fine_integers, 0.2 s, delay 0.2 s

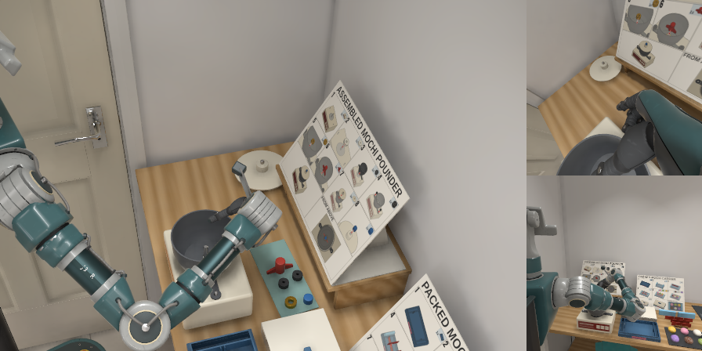R 495 -221 219, -40 61 -69, 92 26 -30, 70, tips 14 -12 123, 15 103 124, 6 43 78, -10 39 70, -22 39 61. Base. Camera -43 -1171 1449, 39 58 -71, 85 -53 3
49526,-22079,21896,-15244,-17812,-2780,7027,1446,-1195,12305,1498,10349,12442,595,4315,7768,-989,3867,6957,-2158,3875,6148,0,0,0

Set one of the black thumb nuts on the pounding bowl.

51670,-24511,21558,-16657,-16812,-2826,5134,1511,240,12416,1499,9031,12510,611,4330,7488,-1014,3973,6664,-2101,3850,6022,-10,-8,-1
